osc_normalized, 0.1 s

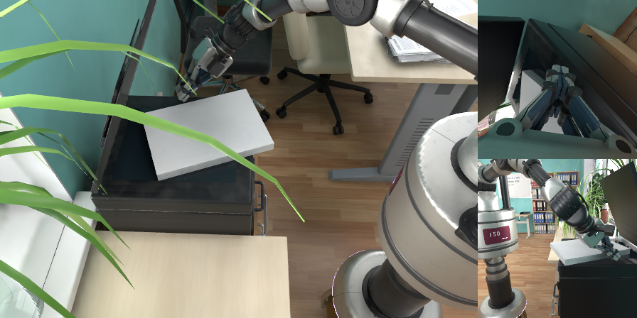R 729 221 341, 29 65 -71, -29 -65 -71, 0. Camera 55 637 1061, 44 -41 -80, -68 -73 0

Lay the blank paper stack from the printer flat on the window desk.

[-0.078, 0.003, -0.010, -0.001, 0.003, -0.019, 1.00]
